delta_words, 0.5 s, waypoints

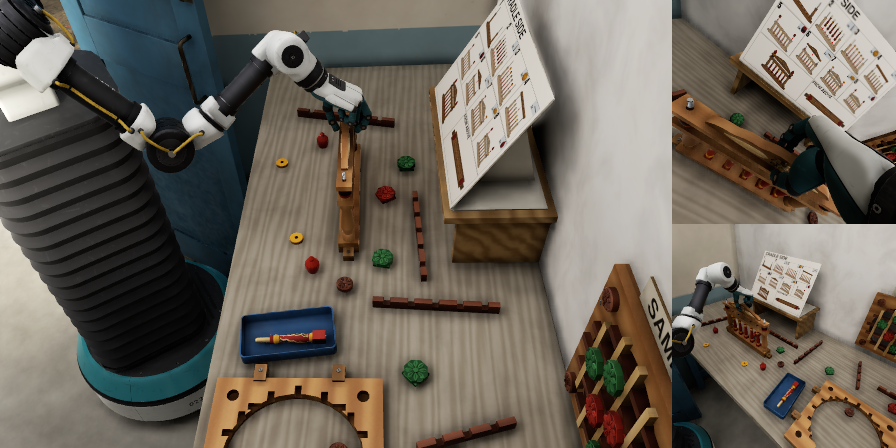R -27 796 1040, 1 100 1, 100 -1 -2, 31, tips 15 24 124, 24 70 126, 6 70 126, -10 41 60, -22 40 55. Base. Camera 1024, -5 73 68, 100 6 0

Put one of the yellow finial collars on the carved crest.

R right 1 up 32 tipaway 0 close 1t500500500i500500500m500500500r500499506l501500505 B500500500
